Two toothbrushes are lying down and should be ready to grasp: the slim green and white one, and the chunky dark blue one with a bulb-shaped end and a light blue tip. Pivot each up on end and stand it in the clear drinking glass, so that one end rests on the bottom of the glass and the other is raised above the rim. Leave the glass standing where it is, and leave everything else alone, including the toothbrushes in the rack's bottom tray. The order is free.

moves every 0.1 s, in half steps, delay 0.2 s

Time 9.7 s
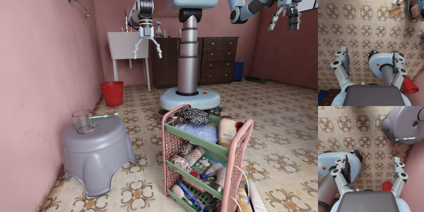C521 R485507446500600500402500478104e463450523 L645480440500600500402500479104e629449514

hold
R500502500 L500504500
R500512502e500512500 L500512502e500514500
R500524502e498524500 L499526502e500528500
R499536502e496534499 L499538502e500542498
R498544500e496540499 L500548500e500546500
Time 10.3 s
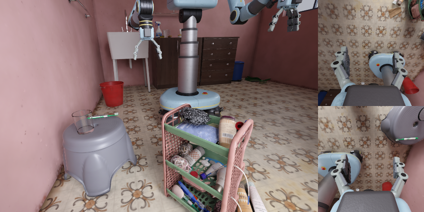C521 R485509446500600500402500478104e463451523 L645482440500600500402500479104e629450514

R500554502500500500500e500544500 L499566504502500501500e500550502
R500552500e501544498 L499570506504500501500e499550502
R500546500e498542499 L498564509504500501500e499550502
R500540500500500500500e495540497 L498558507504500501500e498548500
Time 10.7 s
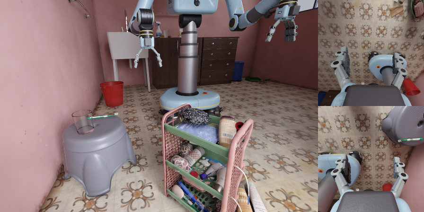C521 R485519447500600500402500478104e463459523 L645494441500600501402500479104e629460515

R500540502e495538497 L498560509504500501500e500548500
R499538502e493538498 L498558509504500501500e500548502
R499540502e493538498 L498560511504500501500e500548502
R500542500e495538497 L498562509506500501500e500548502
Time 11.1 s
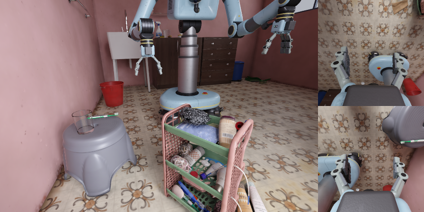C521 R485528447500600500402500478104e462468523 L645508442499600505402500479104e629470515

R500540500e495538497 L498560509506500501500e500548500
R500538500e493538498 L498558509504500501500e500548502
R500538500e493538498 L498560511504500501500e499550504
R500542500e495538497 L497564513506500501500e499550504
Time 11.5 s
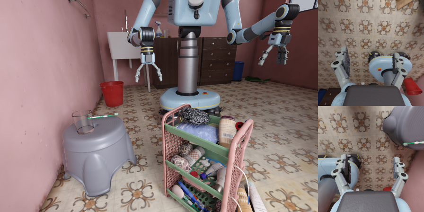C521 R485537447499600500402500478104e461476523 L644521444498600509402500479104e629481515

R500542500e493538498 L497564513506500501500e499550504
R500540500e493538496 L497564513507500502500e501550504
R502540500e493538496 L497564513507500502500e501550504
R501536498e490536494 L497558513e499550504
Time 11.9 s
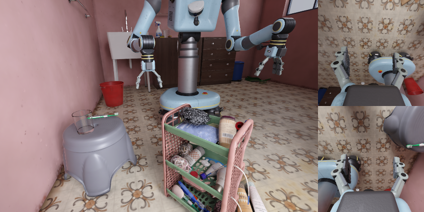C521 R485546447500600500402500478104e460484522 L644534447497599513402500479104e629491516

R500526498e484530494 L498546511504500501500e499550502
R500514498e486518495 L499528506e500534500
hold
R500498498
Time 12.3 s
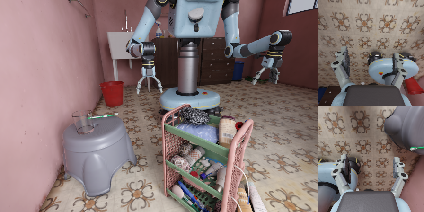C521 R485553446499600500402500478104e457491521 L643546449496598517402500479104e629502517

hold
hold
hold
R468502495499516502460
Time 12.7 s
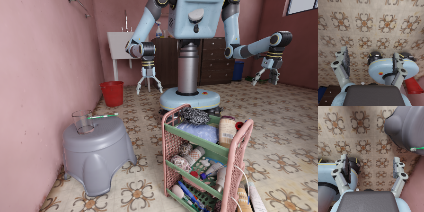C521 R485553446500600500402500478104e456492521 L643546449496598517402500479104e629503517

R436504489499534504460
R406504486499550504460
R391504483499558506500
R383502483499562506500
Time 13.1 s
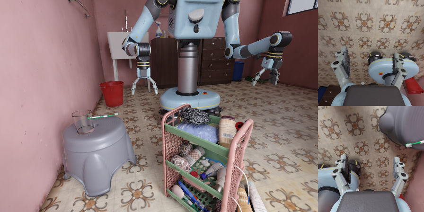C521 R476554444498600500400498495104e451488519 L643546449496598517402500479104e629503517

R383500483499562506460
R383500483498562507460
R383500485498564507460
R384500487495564505466
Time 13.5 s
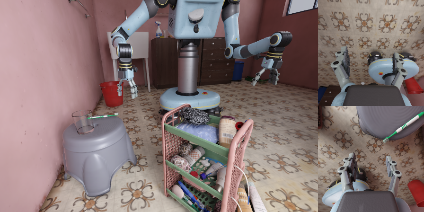C521 R452554440494600501408494539069e437474514 L643546449496598517402500479104e629503517

R386500488493564506500
R393504491493564504500
R401510491490564502500
R417526495488562501500
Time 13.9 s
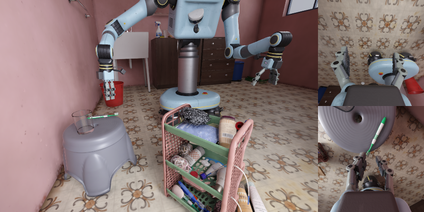C521 R427554438492600502437494578028e431464509 L643546449496598517402500479104e629503517

R436540497488556501500
R465548498494532501500
R489546498
R504530501
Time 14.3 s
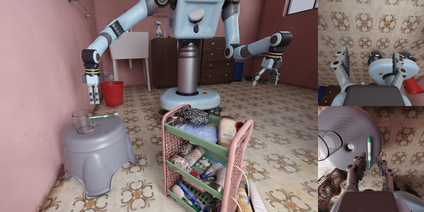C521 R410560436492600497475501597028e432465507 L643546449496598517402500479104e629503517

hold
hold
R502500500500498500500
hold
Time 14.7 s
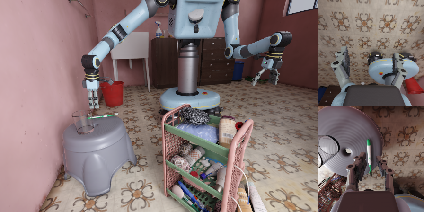C521 R410565436492600498476500597028e436471505 L643546449496598517402500479104e629503517

hold
R495516495
R489536488
R488550486500498500500
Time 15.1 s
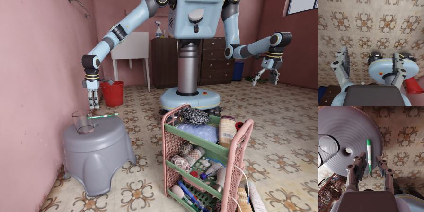C521 R410566436492600498475500597028e436471505 L643546449496598517402500479104e629503517

R488552486
R492548492
R497538497
R498524500
